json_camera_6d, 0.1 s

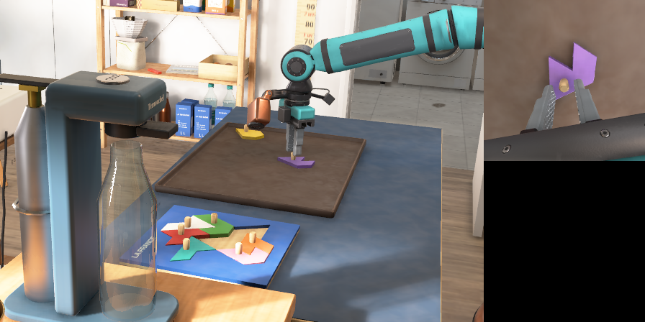R 134 -32 1871, -4 94 33, 41 32 -85, 27. Camera 633, 4 -94 -33
{"arm": {"position": [0.134, -0.032, 1.871], "rotation": [0.911, -0.102, 0.401, 0.411, 0.319, -0.854], "gripper": 0.027}}

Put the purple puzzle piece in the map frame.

{"arm": {"position": [0.133, -0.019, 1.876], "rotation": [0.911, -0.102, 0.401, 0.411, 0.319, -0.854], "gripper": 0.027}}
